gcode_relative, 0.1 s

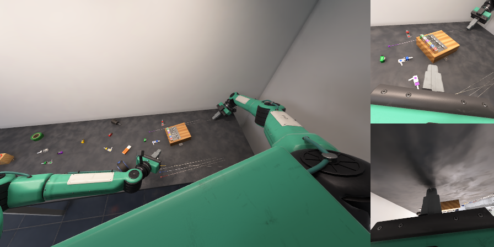R 627 -479 19, 0 71 -71, -100 1 1, 0. L 460 -8 114, 65 -60 -47, -68 -73 0, 0. Base. Head -22 51. Camera 126 -30 750, 57 -23 -78, -38 -93 0

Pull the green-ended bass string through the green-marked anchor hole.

T1 G91 G1 X0.0 Y0.0 Z0.0 A0.0 B0.0 C0.0 S15.0
